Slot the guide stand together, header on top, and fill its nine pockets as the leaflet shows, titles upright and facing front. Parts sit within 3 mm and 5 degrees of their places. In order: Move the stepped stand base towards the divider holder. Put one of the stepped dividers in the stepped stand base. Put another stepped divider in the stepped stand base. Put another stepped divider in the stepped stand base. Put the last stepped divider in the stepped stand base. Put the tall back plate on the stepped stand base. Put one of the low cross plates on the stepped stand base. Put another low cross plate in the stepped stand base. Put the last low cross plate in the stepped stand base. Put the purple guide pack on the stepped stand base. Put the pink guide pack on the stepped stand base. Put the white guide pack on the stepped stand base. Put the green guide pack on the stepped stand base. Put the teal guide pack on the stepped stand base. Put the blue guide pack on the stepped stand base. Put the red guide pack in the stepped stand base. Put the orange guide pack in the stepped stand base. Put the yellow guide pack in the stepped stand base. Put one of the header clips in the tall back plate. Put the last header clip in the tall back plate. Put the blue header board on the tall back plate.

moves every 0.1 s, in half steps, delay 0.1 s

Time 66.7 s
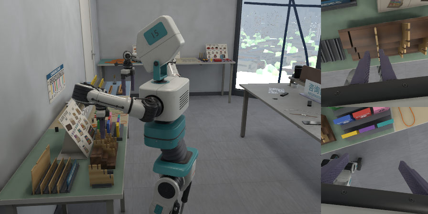C518 R439638760500600500534500594128e512587768 L411675648500600500492500600022e407589578

L510486401
L510496398
L512500400
L512502400e542514401
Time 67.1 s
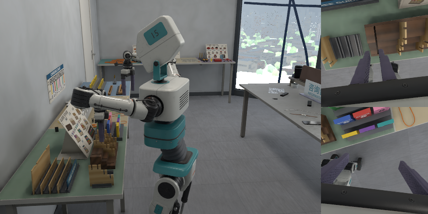C518 R439638760500600500534500594128e512587768 L414673627500600501492499600022e412589556

L510504398e552518399
L512504397
L512504397
L510504398
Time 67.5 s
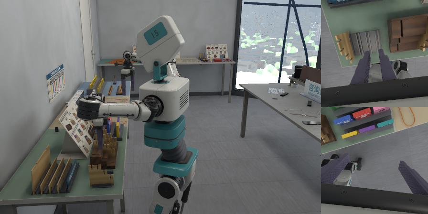C518 R439638760500600500534500594128e512587768 L417673605500600501492499600022e424594533

L510508401
L509514411
L507520432
L503522459
